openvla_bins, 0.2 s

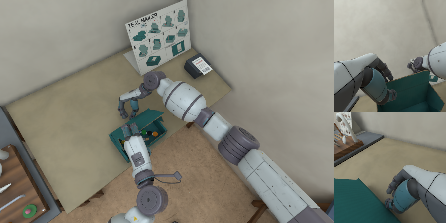R -202 25 949, -15 88 46, -92 -29 26, 14, tips 22 41 153, 30 76 154, 6 76 154. L -120 85 715, -22 -36 91, 40 81 42, 30, tips 22 -33 153, 30 -84 154, 6 -83 155. Base. Camera 950, 16 -40 -90

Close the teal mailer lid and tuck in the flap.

128 128 128 128 128 128 30 128 128 128 128 128 128 128 128 128 127 126 133 128 128 128 66 128 128 128 128 128 128 128 128 128 128 128 128
